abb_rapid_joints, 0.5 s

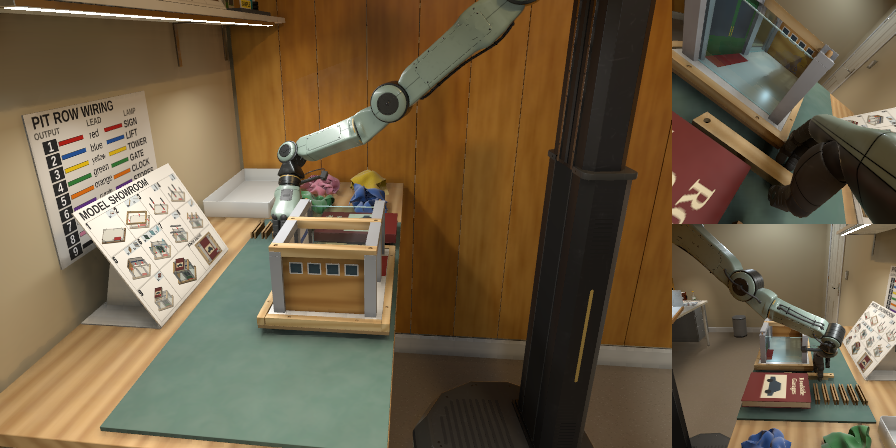R joints 17 42 26 37 -80 -113, 650 -48 30, 0 0 -100, 8 100 0, 33, tips 19 30 149, 30 82 150, 8 82 150, -13 48 80. Torso joints 840. Base. Camera 431 1238 581, 7 -93 -36, -100 -6 -3
MoveAbsJ [16.6,42.1,26.5,36.8,-79.8,-112.5], vmax, fine, tool0;
g_MoveTo 33.4;
Set_thumb [19.5,29.8,148.5];
Set_index [30.3,82.3,149.9];
Set_middle [8.3,82.3,150.1];
Set_ring [-13.4,48.1,79.6];
Set_torso [840.0];
Set_base [0.0,0.0,0.0];

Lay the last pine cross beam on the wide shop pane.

MoveAbsJ [16.6,42.0,26.7,36.7,-80.0,-112.6], vmax, fine, tool0;
g_MoveTo 23.2;
Set_thumb [19.5,33.8,148.5];
Set_index [30.4,77.2,150.0];
Set_middle [8.3,75.2,150.2];
